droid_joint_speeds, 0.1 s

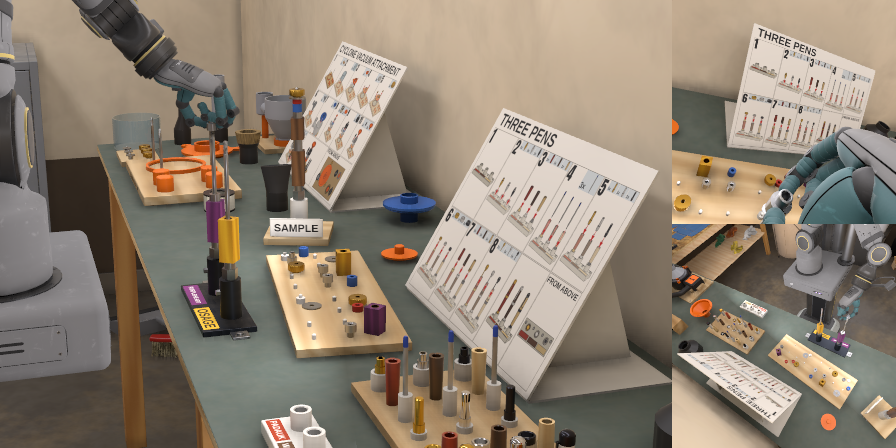R joints -84 14 -24 111 -45 54 132, 367 316 1030, 22 24 -94, 79 -62 3, 5, tips 15 26 90, 15 50 91, 5 37 58. Torso joints 577. Base. Camera 91 -1221 1339, 27 92 -28, 96 -29 -1

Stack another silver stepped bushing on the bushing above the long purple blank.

[0.01, 0.22, 0.00, 0.11, -0.07, -0.24, 0.24, 0.97, 0.000, 0.000, 0.000, 0.000, 0.000, 0.000, 0.000, 0.000, 0.000, 0.000, 0.000, 0.000, 0.00]
